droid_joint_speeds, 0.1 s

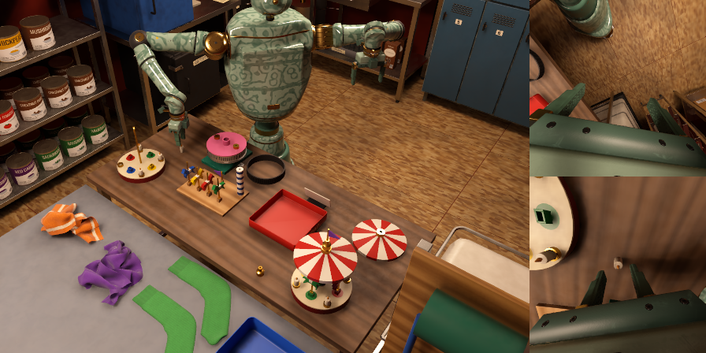R joints 44 103 -80 132 86 -64 -10, 222 -439 70, 0 0 -100, -90 44 0, 43. L joints 119 79 -90 125 161 -137 101, 326 357 342, 0 0 -100, 0 100 0, 110. Torso joints 398. Base. Camera 1998 -425 1352, -74 15 -65, 20 98 1

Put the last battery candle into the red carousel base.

[-0.02, -0.03, -0.04, -0.02, -0.07, 0.04, 0.02, 0.61, 0.00, 0.00, 0.00, 0.00, 0.00, 0.00, 0.00, 0.00, 0.000, 0.000, 0.000, 0.00]
